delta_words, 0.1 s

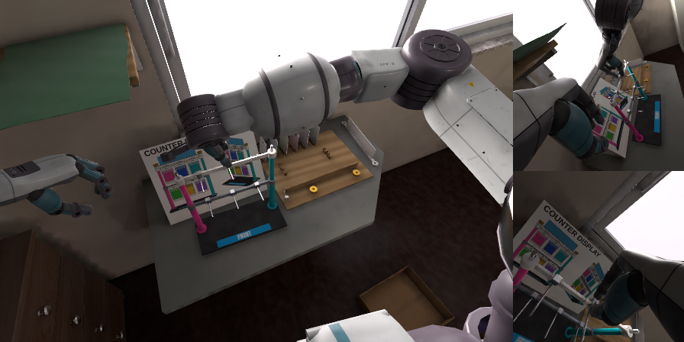R -113 525 488, 24 97 5, -30 2 95, 0, tips 22 42 154, 24 71 156, 9 54 84. L -375 446 306, 11 98 18, -54 21 -82, 24, tips 21 -35 153, 30 -80 155, 6 -80 155. Base. Camera 865, -4 77 64, 100 5 0

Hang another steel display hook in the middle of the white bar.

R left 1 down 1 tipnear 1 open 1t501505499i501496499m500500499 L right 0 open 1t500500500i500500500m500500500 B500500500
